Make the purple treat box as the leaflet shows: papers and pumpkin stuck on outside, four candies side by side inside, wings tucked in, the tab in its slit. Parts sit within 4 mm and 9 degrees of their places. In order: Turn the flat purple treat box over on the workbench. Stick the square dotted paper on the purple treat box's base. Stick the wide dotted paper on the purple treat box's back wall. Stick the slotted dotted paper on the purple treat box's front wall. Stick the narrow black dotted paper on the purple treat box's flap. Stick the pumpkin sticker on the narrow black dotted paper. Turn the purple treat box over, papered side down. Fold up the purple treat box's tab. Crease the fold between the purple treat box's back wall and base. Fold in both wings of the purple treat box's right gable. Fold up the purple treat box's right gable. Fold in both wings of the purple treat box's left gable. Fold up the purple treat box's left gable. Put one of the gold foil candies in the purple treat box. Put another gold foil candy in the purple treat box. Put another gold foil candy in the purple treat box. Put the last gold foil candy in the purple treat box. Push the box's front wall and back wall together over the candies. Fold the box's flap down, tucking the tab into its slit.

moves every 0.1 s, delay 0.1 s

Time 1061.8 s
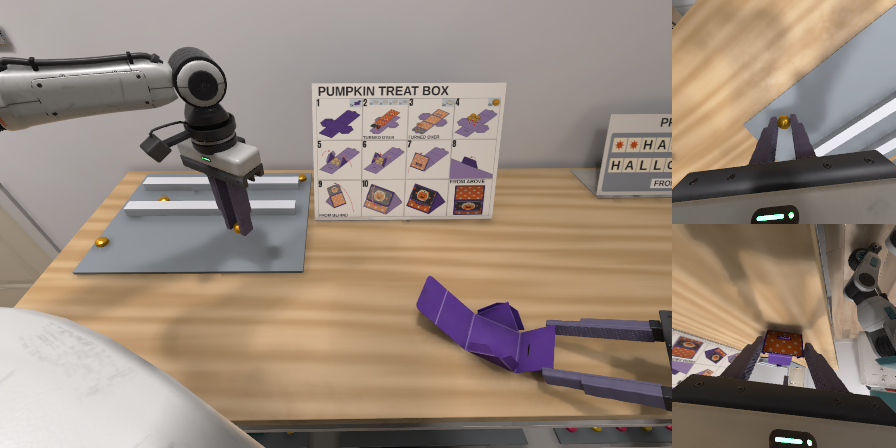C543 R586620306429558540451500413075e624577204 L464606356499600500413499549023e399533314 E531543

L553499484
L553499484e537486521
L553499485e542486520
L553498485e542488517
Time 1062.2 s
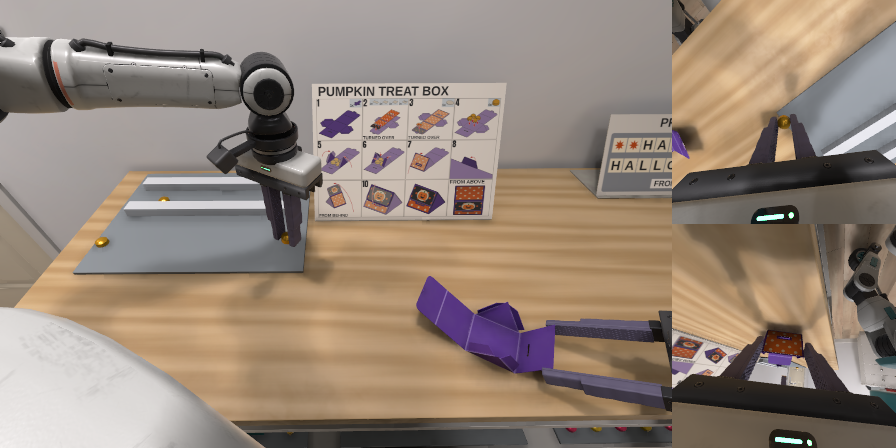C543 R586620306429558540451500413075e624577204 L487605349499600500413499549023e414528324 E531543

L553499484e545491515
L553499485
L553499485
L553498485
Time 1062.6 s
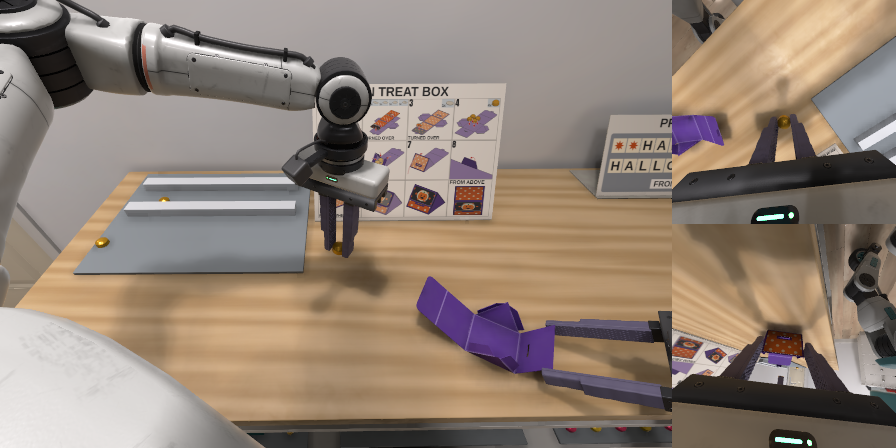C543 R586620306429558540451500413075e624577204 L513605342500600500413500549023e440523332 E531543

L553498485e550495502
L553499484
L552500484
L552501482
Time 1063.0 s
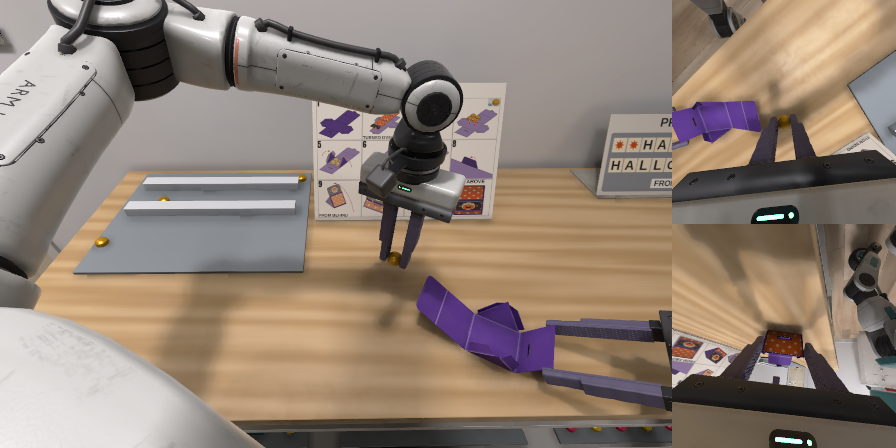C543 R586620306429558540451500413075e624577204 L533604336499600500413500549023e457522333 E531543

L551503480e550502489
L550506478
L548508476
L547509475
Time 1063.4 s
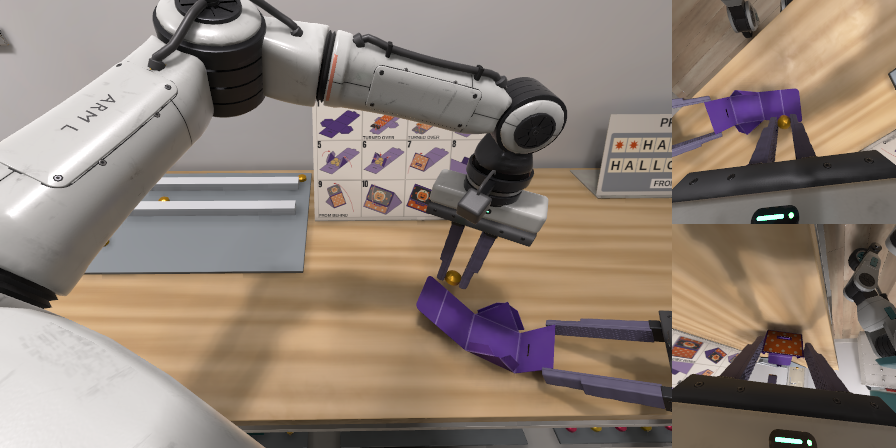C543 R586620306429558540451500413075e624577204 L555606327499600500413500549023e479524328 E531543

L545512476
L542518477e542513475
L532527483e532517479
L516536493501500499497
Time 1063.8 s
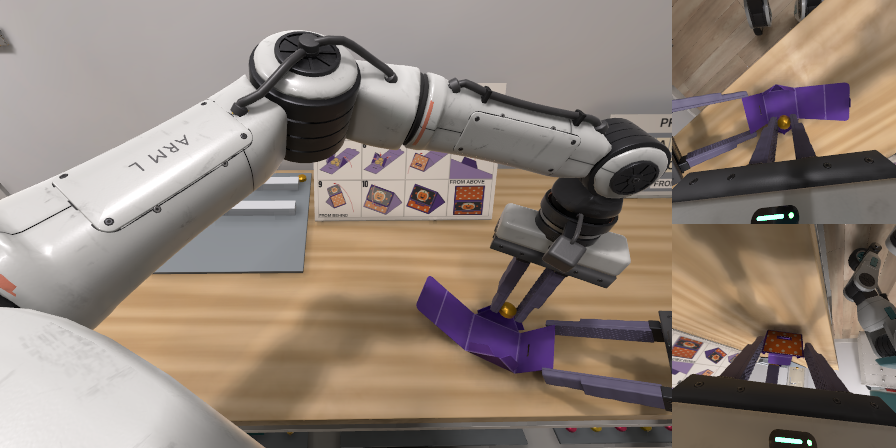C543 R586620306429558540451500413075e624577204 L575615315499600500413500549023e502532316 E531543

L504533499
L500517501
hold
hold
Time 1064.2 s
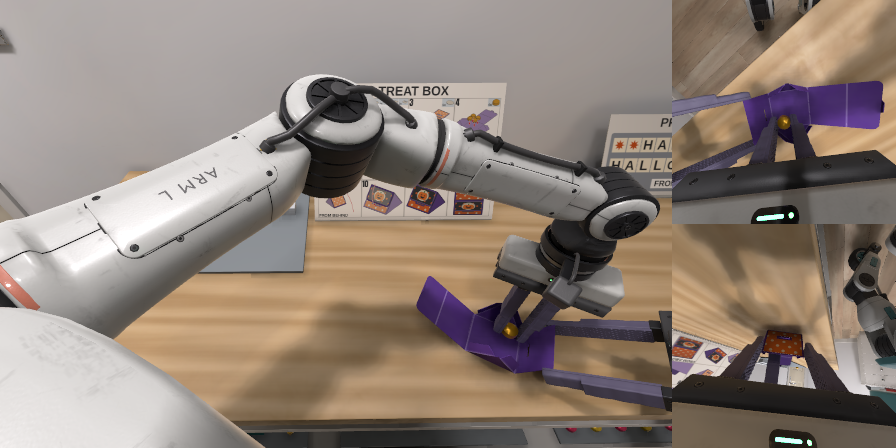C543 R586620306429558540451500413075e624577204 L577623315500600500413500548023e504537315 E531543

hold
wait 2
L500509500
L500516500
L500513500
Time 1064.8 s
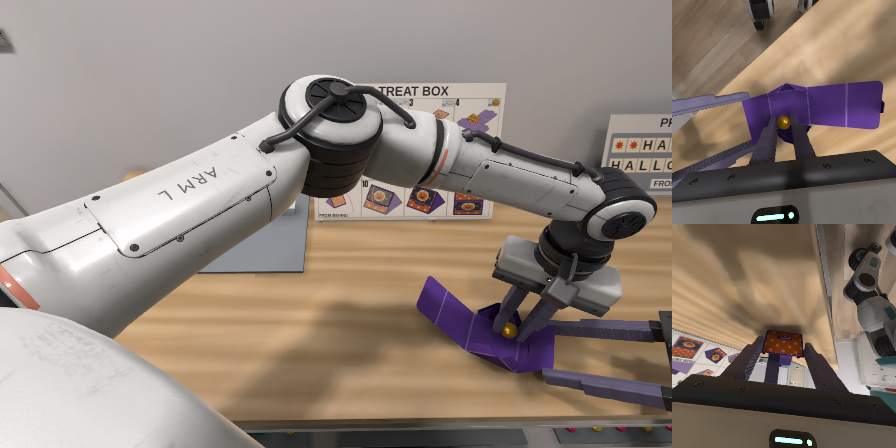C543 R586620306429558540451500413075e624577204 L577624315500600500413500548023e504538315 E531543

hold
hold
L500500500
L500500500500500500507
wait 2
